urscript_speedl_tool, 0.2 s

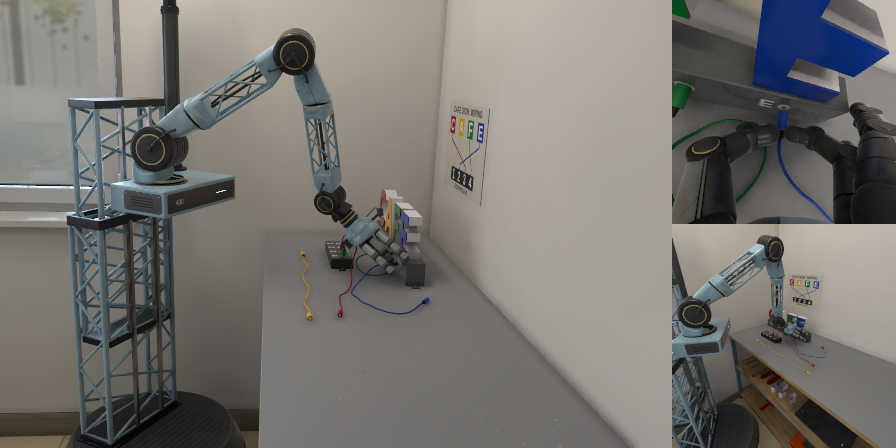R 193 581 1891, 71 70 -10, 14 -29 -95, 6, tips 0 -18 159, 30 95 177, 0 11 161, -30 94 176. Base. Camera 630, 1 24 97, 100 -4 0

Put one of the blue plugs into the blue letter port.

speedl(in_tool([0.012, -0.001, 0.012, 0.00, 0.00, 0.00]), a=5)
rq_move(255)
set_thumb([0.000, 0.010, -0.004])
set_index([0.000, 0.000, 0.000])
set_middle([0.000, -0.016, -0.009])
set_ring([0.000, 0.000, 0.000])
set_base([0.000, 0.000, 0.00])
